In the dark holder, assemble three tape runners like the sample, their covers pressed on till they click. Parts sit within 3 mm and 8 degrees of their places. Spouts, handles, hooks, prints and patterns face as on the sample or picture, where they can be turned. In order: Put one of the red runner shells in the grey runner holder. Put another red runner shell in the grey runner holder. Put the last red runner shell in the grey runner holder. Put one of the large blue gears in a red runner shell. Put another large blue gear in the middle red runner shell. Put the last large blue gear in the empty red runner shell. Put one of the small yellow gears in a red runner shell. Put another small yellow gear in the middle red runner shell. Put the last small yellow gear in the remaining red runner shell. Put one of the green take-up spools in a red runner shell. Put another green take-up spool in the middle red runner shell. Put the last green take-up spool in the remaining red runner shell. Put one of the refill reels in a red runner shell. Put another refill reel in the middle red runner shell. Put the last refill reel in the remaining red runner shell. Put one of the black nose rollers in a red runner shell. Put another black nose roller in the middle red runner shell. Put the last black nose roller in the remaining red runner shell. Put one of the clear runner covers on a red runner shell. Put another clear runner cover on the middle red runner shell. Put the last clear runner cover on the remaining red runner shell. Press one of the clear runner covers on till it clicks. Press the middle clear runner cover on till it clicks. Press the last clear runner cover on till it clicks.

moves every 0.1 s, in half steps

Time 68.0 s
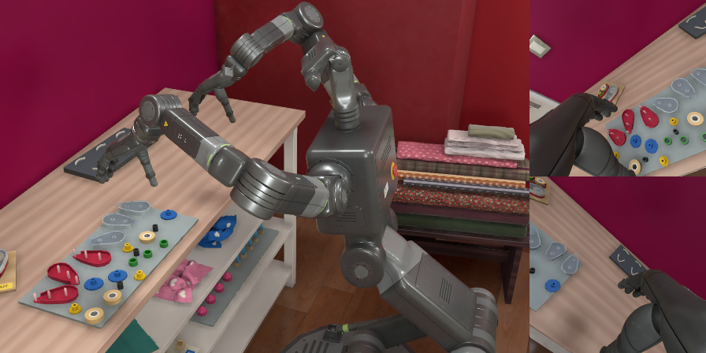C531 R462713690500600500405500531096t515488623i521606624m504606625r487607622l472604602e526668752 L421710603500600500595500469096t515512623i521394624m504394625r487393622l472396602e499680542

R503498503 L503498503
Lm500502500
Li498500500m500519499r500511501l500502501
R503498500 L503496500i496500500m500544485r500542494l502524507
Li495500500m501554462r502563467l506554496
Lm502539457r503549448l507560468
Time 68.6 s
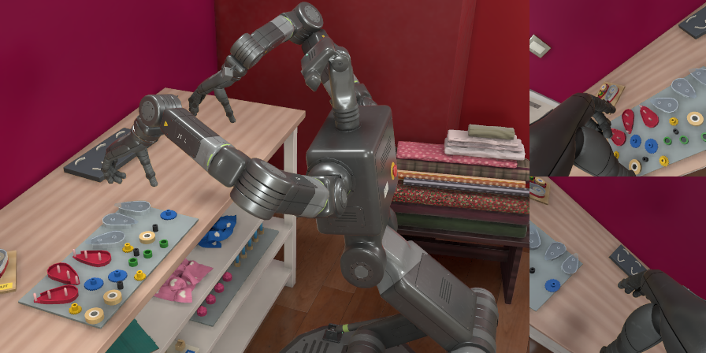C531 R462713690500600500405500531096t515488623i521606624m504606625r487607622l472604602e526668752 L421710603500600500595500469075t515512623i517395624m505448598r489451601l476439605e499680542

Li498500500m502516470l505537455
Lm501504488l501510466
Lm500501494
Lm500500496r500500498l500498495
Lm500500497r500499496l501499497
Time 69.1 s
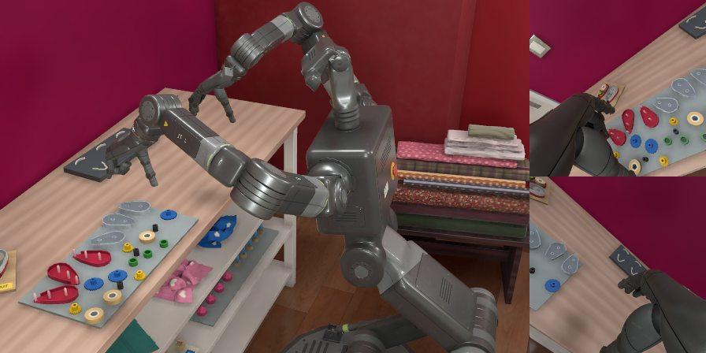C531 R462713690500600500405500531096t515488623i521606624m504606625r487607622l472604602e526668752 L421710603500600500595500469072t515512623i515394624m506456575r490460569l478461561e499680542

L503498497
L504498493500496500500r500500498l500500499
L505498483501494501500r500500499
L506498476501492501500e515504489
L505500470503492500500e519504488
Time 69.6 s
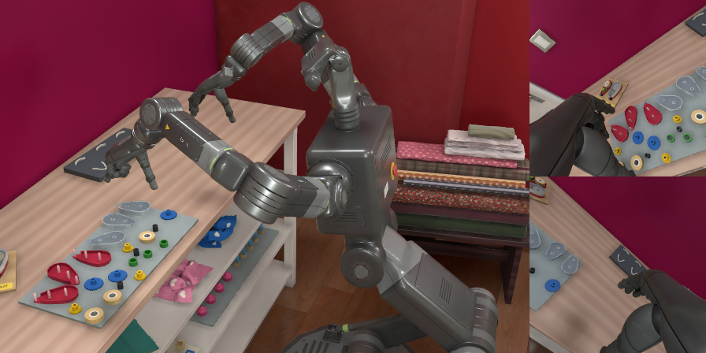C531 R462713690500600500405500531096t515488623i521606624m504606625r487607622l472604602e526668752 L421711599500600501596500474072t515512623i515394624m506456575r490460566l479461560e501682541

L507500466503490500500e520506486
L509502460503488500500e522514482
L509504454504486501500e526518477
L511508451506484500500e527522476
L513510450506484500500e527524476
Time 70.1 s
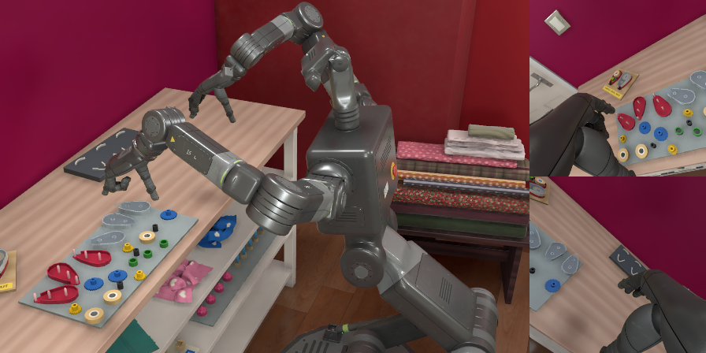C531 R462713690500600500405500531096t515488623i521606624m504606625r487607622l472604602e526668752 L423712588500600506599501485072t515512623i515394624m506456575r490460566l479461560e507685536

L513516450507484498500e527528476
L514520451508484497500e526532475
L516526452511484497500e526538475
L516528458511486497500e523542475
L514534467511486497500e517544478
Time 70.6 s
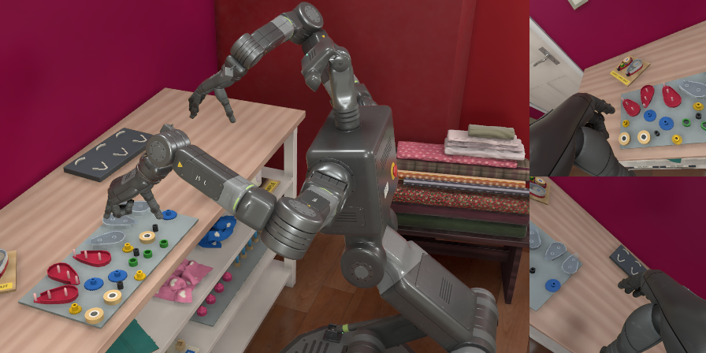C531 R462713690500600500405500530096t515488623i521606624m504606625r487607622l472604602e526668752 L426719576501599515600499498072t515512623i515394624m506456575r490460566l479461560e513694529

L513536474512488495500e512546481
L510542482511490494500e508550483
L508544491511492494500e502552486
L507544501512494492500e498554487
L506544514514496494500e492554491
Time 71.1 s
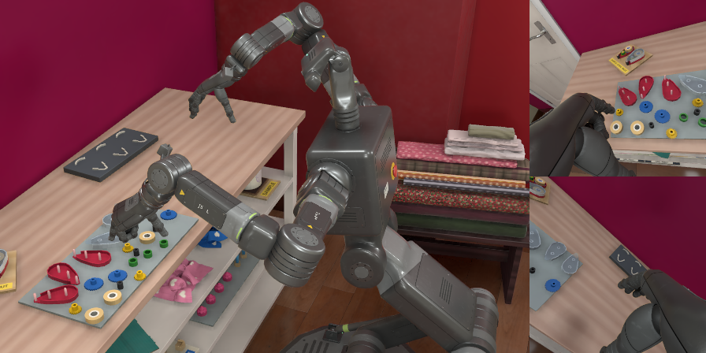C531 R462713690500600500405500531096t515488623i521606624m504606625r487607622l472604602e526668752 L428730573505596526600494506072t515512623i515394624m506456575r490460566l479461560e515707525

L503542524511498494500e483550495
L501538535510502495500e477550498
L501536544508504494500e470544503
L500530551507506495500e465536506
L497526557504506496500e462530509
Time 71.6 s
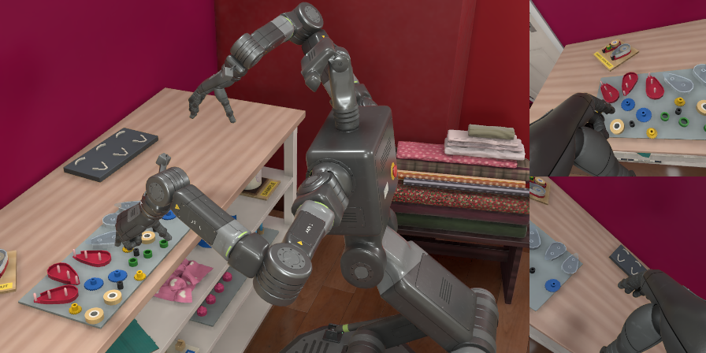C531 R462713690500600500405500531096t515488623i521606624m504606625r487607622l472604602e526668752 L428740584510594534599488502072t515512623i515394624m506456575r490460566l479461560e509719525

L498518562503508497500e458526514
L499514564499510499500e455520514
Re499496499 L501510565497510500500e457510518
L502504564496510502500e458502516
Re499504499 L503500562493510502500e459494519
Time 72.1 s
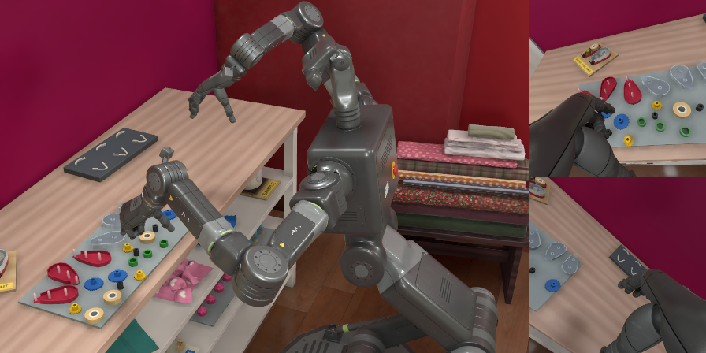C531 R462713690500600500405500531096t515488623i521606624m504606625r487607622l472604602e526667752 L428743600513594531599488494072t515512623i515394624m506456575r490460566l479461560e498723529

L505496558492510503500e459486519
L506492554490510505500e463482520
L507490549488508505500e467478519
L508490542488508505500e469474520
L508488536486506506500e473470518
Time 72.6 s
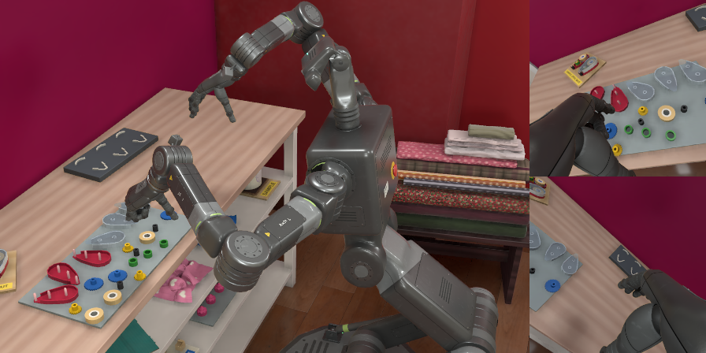C531 R462713690500600500405500531096t515488623i521606624m504606625r487607622l472604602e526667752 L429742611512597520599490488072t515512623i515394624m506456575r490460566l479461560e489718535

Re500502500 L507490531486506506500e480468517
L506486527488504508500e484468518
L505486521488502508500e488466516
L504486517488502508500e491466513
L505488512488502508500e492472512
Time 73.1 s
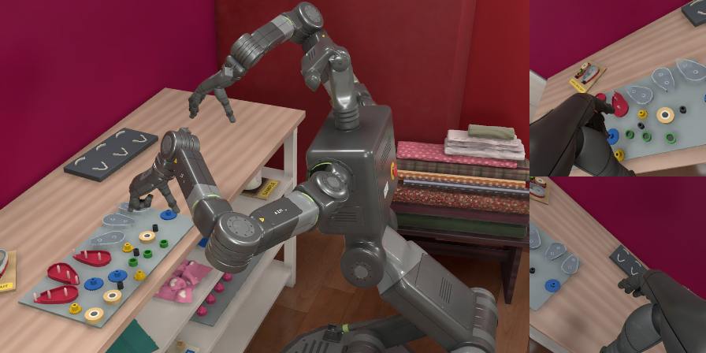C531 R462713690500600500405500531096t515488623i521606624m504606625r487607622l472604602e526667752 L429740616506599509599495486072t515512623i515394624m506456575r490460566l479461560e485710539

L505488510489500506500e493476510
L505488507492500506500e495478512
L503490505492500506500e499478507
L503492503493500505500e499482507
L503492503495498503500e499482507
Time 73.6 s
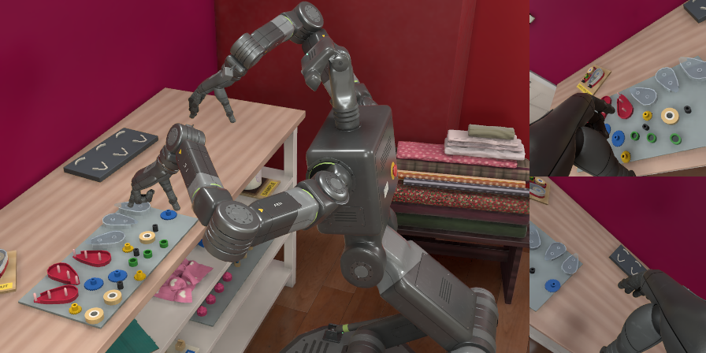C531 R462713690500600500405500531096t515488623i521606624m504606625r487607622l472604602e526667752 L429738617501600502599499486072t515512623i515394624m506456575r490460566l479461560e484704541

L503494503496500502500
L501494501497500503500
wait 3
L504498501
hold
B500500497
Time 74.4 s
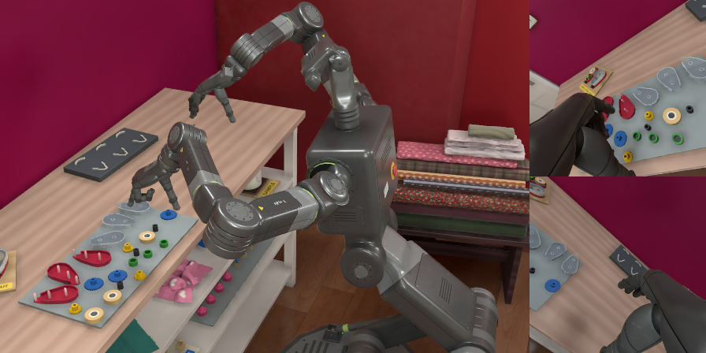C531 R462713690500600500405500531096t515488623i521606624m504606625r487607622l472604602e526667752 L429738617500600500599500487072t515512623i515394624m506456575r490460566l479461560e484703541

B502501490
B504501478
B506502466
B508503456
B511503447
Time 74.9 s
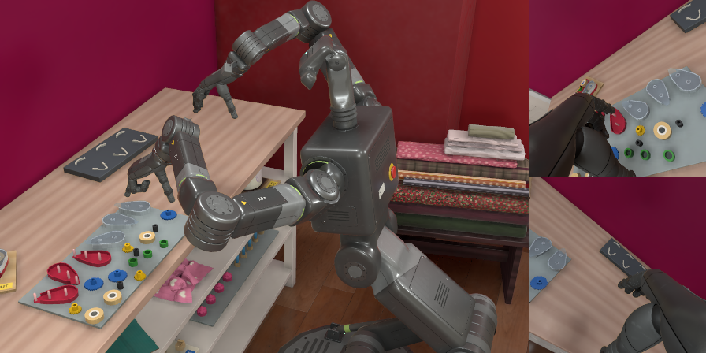C531 R464713700500600500408500539096t515488623i521606624m504606625r487607622l472604602e533667755 L424737630500600500597500477072t515512623i515394624m506456575r490460566l479461560e471703549

B512503438
B513504431
B514504425
B514504423
B515504421
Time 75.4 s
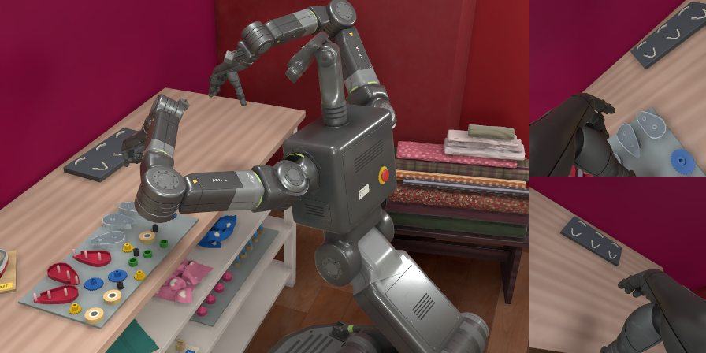C531 R472713725500600500421500562096t515488623i521606624m504606625r487607622l472604602e553667760 L416738667500600500588500453072t515512623i515394624m506456575r490460566l479461560e441703577

B515504421
B515504423
B514504426
B513504431
B511504439
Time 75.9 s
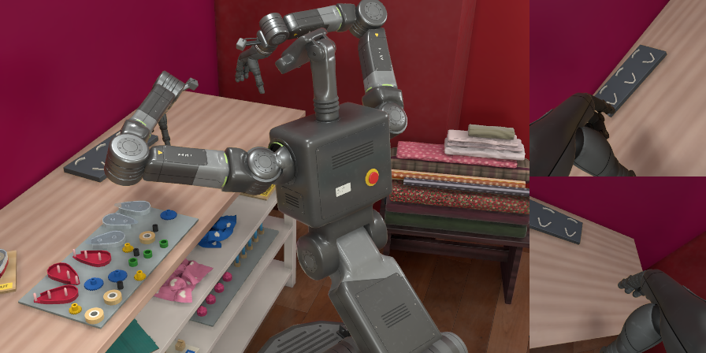C531 R488713749500600500441500581096t515488623i521606624m504606625r487607622l472604602e576667760 L418738709500600500572500430072t515512623i515394624m506456575r490460566l479461560e417703616

B510503447
B508502457
B506502468
B504502478
B502501489
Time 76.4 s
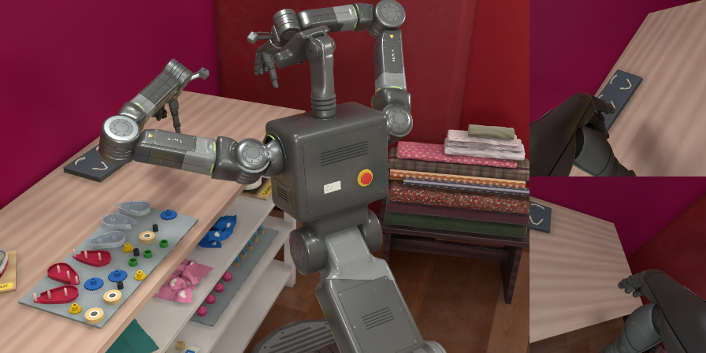C531 R499713759500600500454500589096t515488623i521606624m504606625r487607622l472604602e588667757 L424737730500600500561500420072t515512623i515394624m506456575r490460566l479461560e409703638

hold
hold
hold
hold
hold
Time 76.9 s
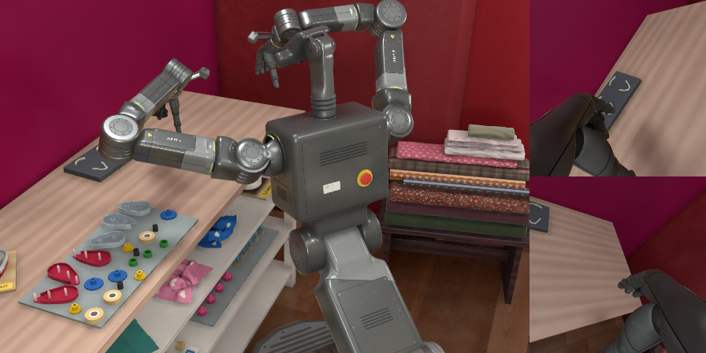C531 R499713759500600500455500589096t515488623i521606624m504606625r487607622l472604602e588667757 L424737730500600500560500420072t515512623i515394624m506456575r490460566l479461560e409703638

hold
hold
L503498494t500498500i500501500
L498498487500502500500t500493502i500507502
L493496469501504499500t500488501i500512501
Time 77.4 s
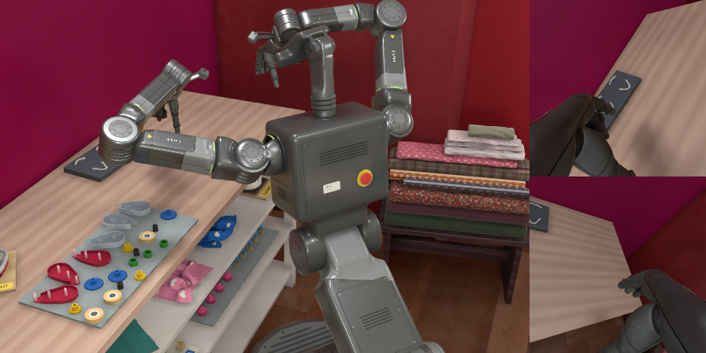C531 R499713759500600500455500589096t515488623i521606624m504606625r487607622l472604602e588667757 L424738729500600500560500420065t515508624i515399625m506456575r490460566l479461560e409704637

L486496450503506497500t500485501i500515501
L480496426503506497500i500512500
L475498411501506499500t500496500i500505500
L475498405501506499500t500496500i500503500
L472498405501506496500t500494500i500506500m500500499r500500499l500500499
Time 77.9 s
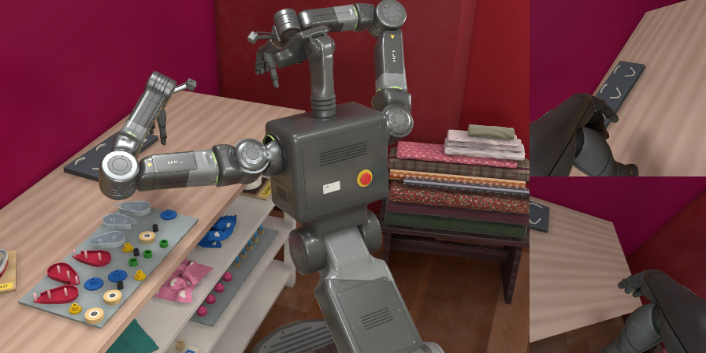C531 R499713759500600500455500589096t515488623i521606624m504606625r487607622l472604602e588667757 L417737709503600503555501417043t515494625i515414625m506456574r490460566l479461560e411717618

L472498405501506496500t500499500i500501500m500500499r499500500l501500500
L472498405500506497500t500497500i500504500r499500500
L473496404501506499500t500501500i500498500m500500501r500500501e539574444
L472496402500506497500
L472498405501508496500
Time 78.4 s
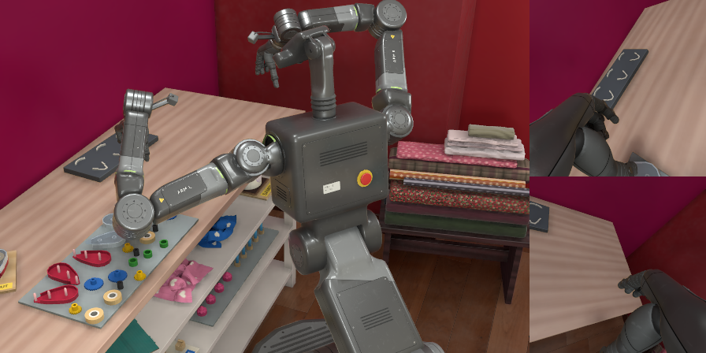C531 R499713759500600500455500589096t515488623i521606624m504606625r487607622l472604602e588667757 L410737684506600504551500414041t515492625i515415626m506456575r490460567l479461560e420736601

L472498405500508497500e544546456
L471498404500506497500r500500499e545540459
L471498404500506497500e546528458
L472498405501506496500e547516456
L472498405500506497500e551498449
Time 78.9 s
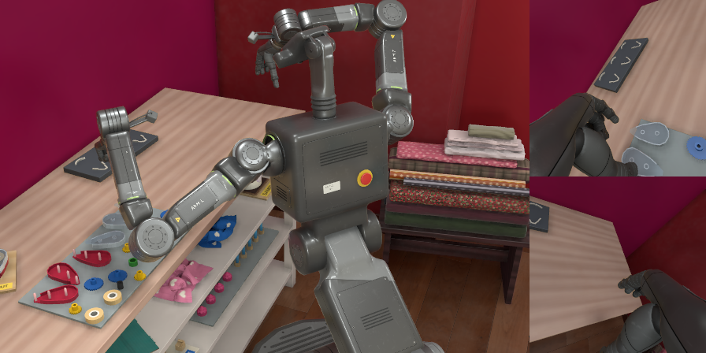C531 R499713759500600500455500589096t515488623i521606624m504606625r487607622l472604602e588667757 L402738660509599505545500411042t515492625i515415626m506456575r490460566l479461560e432745590

L472498405500506497500e551484449
L472498405500506497500e547482456
L469498405501506499500e547478459
L469504405501508499500e547470459
L472516405500508497500e539478468
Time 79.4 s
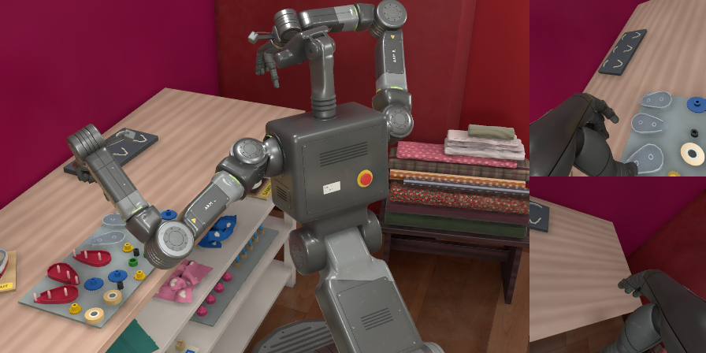C531 R499713759500600500455500589096t515488623i521606624m504606625r487607622l472604602e588667757 L394738635512599506540500408042t515492625i515415626m506456575r490460566l479461560e444740579

L472522405500506497500e537474474
L471534407500506497500e527484482
L471540407500506497500
L471548407501506496500e512492492
L471554407500506497500e509484492
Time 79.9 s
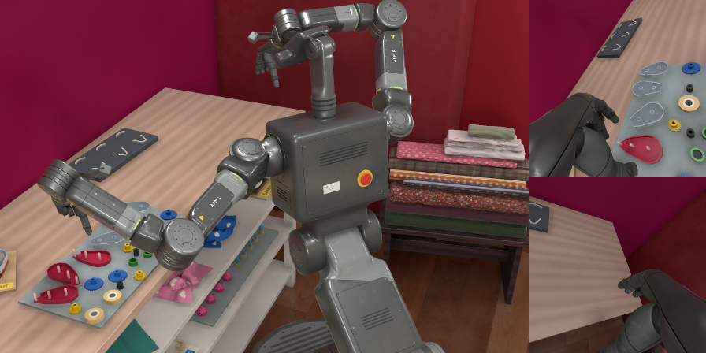C531 R499713759500600500455500589096t515488623i521606624m504606625r487607622l472604602e588667757 L386749611516599506535500406042t515492625i515415626m506456575r490460566l479461560e451737574

L471554404500506497500e496484499
L472554405500508497500e489480503
L472554408500508497500e476474508
L471550412499506499500e463474515
L475544424499506499500e455482524
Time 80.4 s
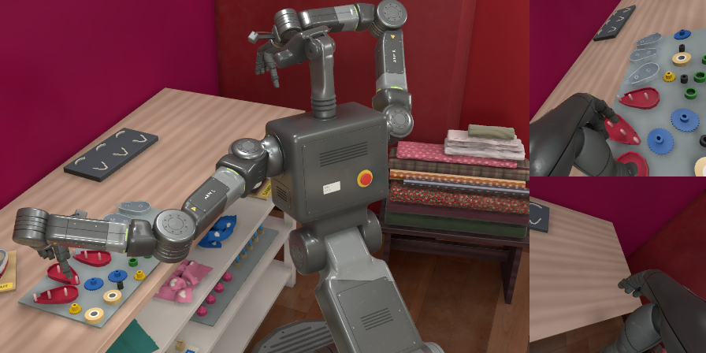C531 R499712759500600500455500589096t515488623i521606624m504606625r487607622l472604602e588667757 L379763587519598506530501405042t515492625i515415626m506456575r490460566l479461560e447731575

L480536439499506499500e451484528
L488526462499506499500
L493514483
L498506496
hold
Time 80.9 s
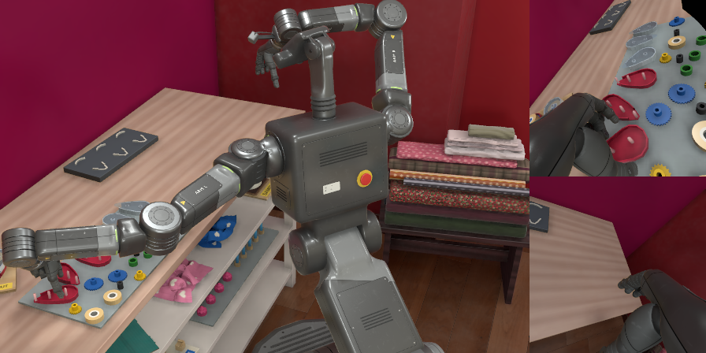C531 R499713759500600500455500589096t515488623i521606624m504606625r487607622l472604602e588667757 L376768579520598506527500404042t515492625i515415626m506456575r490460566l479461560e440729580

L501498501500500500500
hold
L502496504
L497500506
L495508506
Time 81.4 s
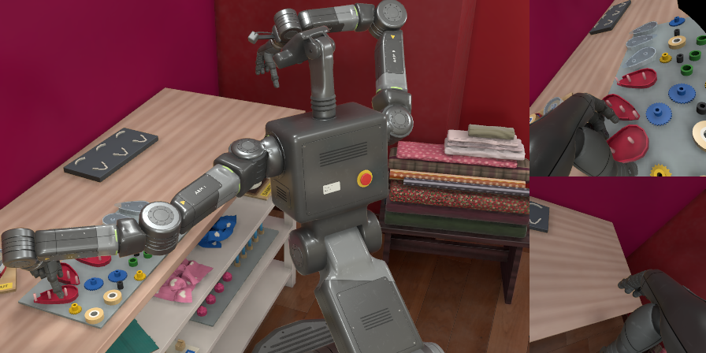C531 R499713759500600500455500589096t515488623i521606624m504606625r487607622l472604602e588667757 L376769579520598506527500404042t515492625i515415626m506456575r490460566l479461560e440729580

L491518508
L491524508
L495524506
L499522504
L503518503
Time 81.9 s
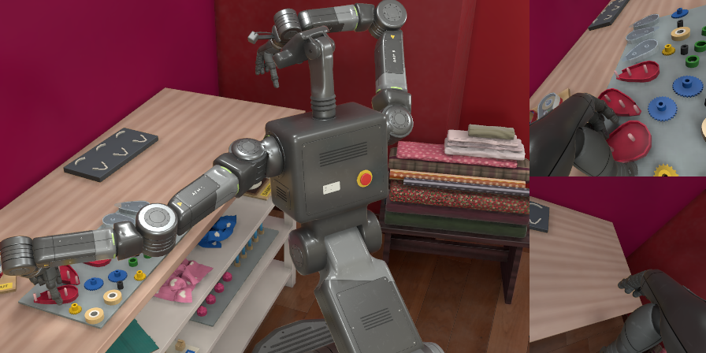C531 R499713759500600500455500589096t515488623i521606624m504606625r487607622l472604602e588667757 L374775580520598506527500404042t515492625i515415626m506456575r490460566l479461560e438732582

L503512503
L501504501
hold
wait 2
Lt500497500i500505500
hold
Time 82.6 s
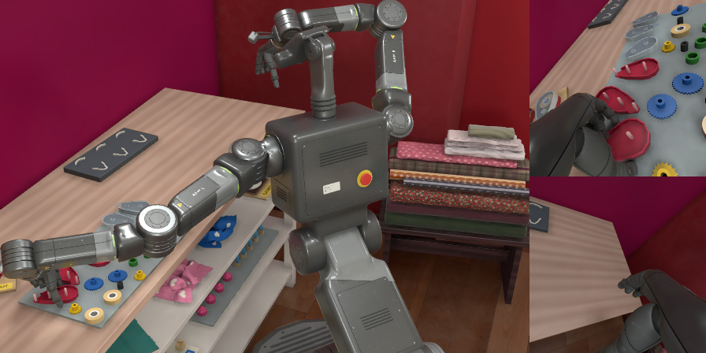C531 R499713759500600500455500589096t515488623i521606624m504606625r487607622l472604602e588667757 L374776580520598506527500404041t515492625i515416626m506456575r490460566l479461560e438733582

Lt500497500i500505500
Lt500497500i500505500
Lt500497500i500505500
Lt500497500i500505500
Lt500498500i500503500m500500499l500500499
Lt500495499i500505499m500500497r500500497l500500498
L503492503l500500497
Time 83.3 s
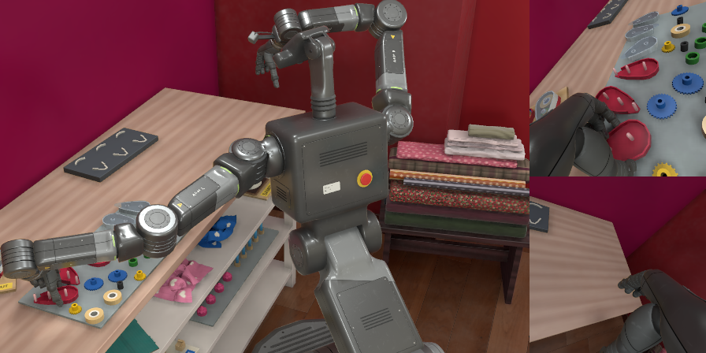C531 R499713759500600500455500589096t515488623i521606624m504606625r487607622l472604602e588667757 L374776580520598506527500404034t515489625i515423626m506456573r490460565l479461559e438733582

L503484503t500493499i500506499m500500497r500500497
L502470504500498500500m500500497r500500497l500500498
L500456506500496500500i501506500m500500497r500500497l501500498
L500450518500488500500m500500497r500499498l501499498
L498450536499476499500
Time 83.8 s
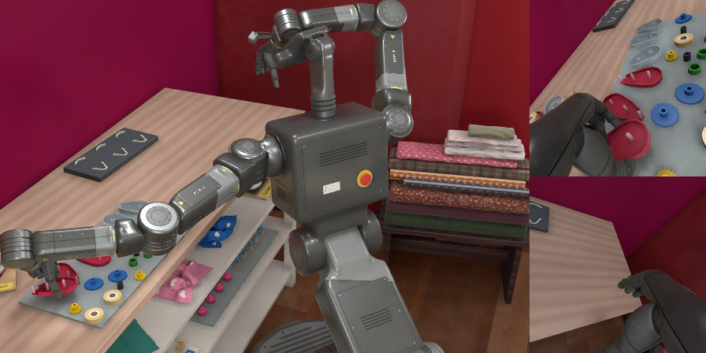C531 R499713759500600500455500589096t515488623i521606624m504606625r487607622l472604602e588667757 L374769582520598507530500405032t515487624i515424626m506456568r490460561l479460555e439730581

L496460555499468499500
L493474574500462500500i500506499m500500498r500499499l500499499
L492488590501460501500
L492494595501460501500
L491496597500460500500
